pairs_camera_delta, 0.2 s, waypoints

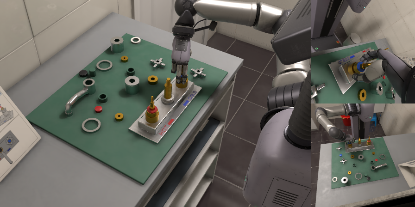R 82 -87 1122, -1 70 71, -19 70 -69, 42, tips 12 12 104, 20 66 105, 6 66 105, -8 34 56. Camera 815, 1 -70 -71

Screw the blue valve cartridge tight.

position x=-1 y=+0 z=+0 rotation rx=+0.3 ry=-21.8 rz=-21.9 grip=-1 thumb thumb_x=+0 thumb_y=-1 thumb_z=+0 index index_x=+0 index_y=-1 index_z=+0 middle middle_x=+0 middle_y=+0 middle_z=+0 ring ring_x=+0 ring_y=+0 ring_z=+0
